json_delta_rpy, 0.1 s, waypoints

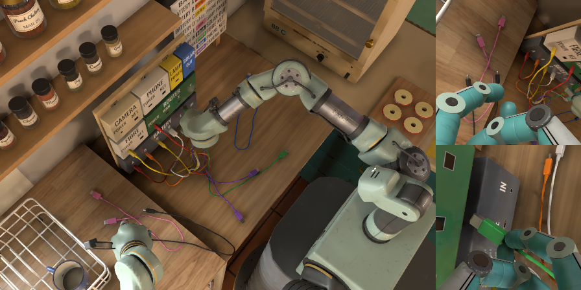R 645 -68 120, 54 -34 -77, -72 29 -63, 13, tips 0 28 100, 8 1 144, -8 1 144. L 486 339 298, 58 -27 -77, 70 -32 64, 20, tips 0 -28 101, 12 -7 146, -11 -7 146. Base. Camera 148 435 1333, 27 -36 -89, -77 -64 2

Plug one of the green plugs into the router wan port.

{"right": {"position": {"x": -5.2, "y": -17.3, "z": -10.0}, "rotation": {"roll": 7.3, "pitch": 3.8, "yaw": -12.9}, "grip": 0.07, "thumb": {"thumb_x": 0.0, "thumb_y": 0.5, "thumb_z": 0.6}, "index": {"index_x": -12.7, "index_y": -2.5, "index_z": -6.8}, "middle": {"middle_x": 12.8, "middle_y": -2.5, "middle_z": -6.9}}, "left": {"position": {"x": 0.0, "y": -0.1, "z": 0.0}, "rotation": {"roll": 0.1, "pitch": 0.0, "yaw": 0.3}, "thumb": {"thumb_x": 0.0, "thumb_y": -0.5, "thumb_z": -1.1}, "index": {"index_x": 0.8, "index_y": -0.7, "index_z": -0.6}, "middle": {"middle_x": 0.4, "middle_y": 0.1, "middle_z": 0.1}}, "base": {"forward": 0.5, "left": 0.0, "turn_left": 0.0}}
